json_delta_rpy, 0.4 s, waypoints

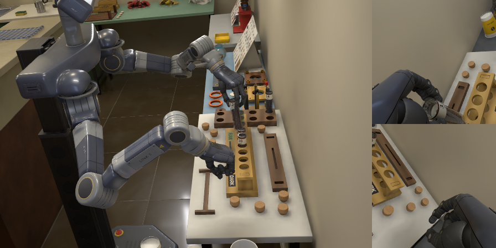R 512 -381 217, 0 0 -100, 91 40 0, 0, tips 17 47 121, 21 73 125, 5 33 83, -10 40 66, -21 39 59. L 567 -37 269, 12 -10 -99, -76 63 -16, 24, tips 15 -25 124, 25 -63 126, 6 -65 125, -10 -43 56, -22 -42 51. Base. Camera 553 -1297 929, -11 86 -50, 99 7 -11

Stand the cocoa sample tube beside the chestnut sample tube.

{"right": {"position": {"x": 0.0, "y": 0.1, "z": 0.1}, "grip": 0.01, "thumb": {"thumb_x": -2.1, "thumb_y": 0.5, "thumb_z": -0.9}, "index": {"index_x": 0.0, "index_y": -0.2, "index_z": 0.0}, "middle": {"middle_x": 0.4, "middle_y": 0.0, "middle_z": -0.3}, "ring": {"ring_x": 0.0, "ring_y": 0.2, "ring_z": 0.0}, "little": {"little_x": 0.2, "little_y": -0.1, "little_z": -0.1}}, "left": {"position": {"x": 5.5, "y": -32.0, "z": -57.4}, "rotation": {"roll": -1.9, "pitch": -1.7, "yaw": 0.1}, "grip": 0.10, "thumb": {"thumb_x": 1.7, "thumb_y": -13.0, "thumb_z": -3.0}, "index": {"index_x": -1.5, "index_y": 7.7, "index_z": -2.1}, "middle": {"middle_x": -0.1, "middle_y": 4.8, "middle_z": -1.6}, "ring": {"ring_x": -0.5, "ring_y": 0.6, "ring_z": 0.5}, "little": {"little_x": 0.4, "little_y": 0.0, "little_z": 0.0}}}
